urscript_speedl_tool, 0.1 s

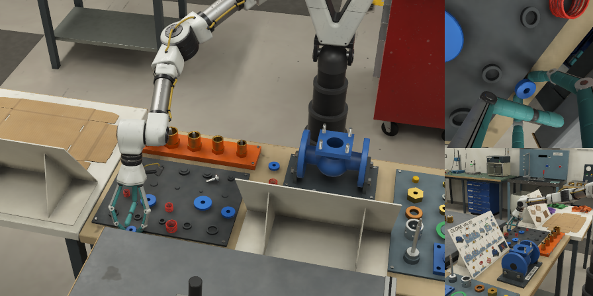R -289 1445 1348, -5 92 -38, -13 -38 -92, 52, tips 0 54 154, 20 10 200, -20 9 200. Base. Camera 1445, -1 65 76, 100 2 0

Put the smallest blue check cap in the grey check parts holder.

speedl(in_tool([0.000, 0.000, 0.000, 0.00, 0.00, 0.00]), a=5)
rq_move(200)
set_thumb([0.000, 0.000, 0.000])
set_index([-0.002, 0.010, -0.005])
set_middle([0.001, 0.017, -0.005])
set_base([0.000, 0.000, 0.00])
